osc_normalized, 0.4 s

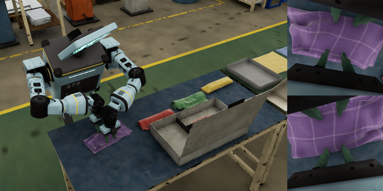R 444 -16 14, 8 2 -100, 17 -99 0, 40. L 544 -7 15, -8 0 -100, -15 99 1, 40. Base. Camera 1707 -473 1272, -68 41 -61, 52 86 -1

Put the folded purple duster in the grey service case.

[0.000, 0.000, 0.000, 0.000, -0.003, 0.000, 0.38, 0.000, 0.000, 0.000, -0.003, -0.005, 0.000, 0.37, 0.000, 0.000, 0.000]
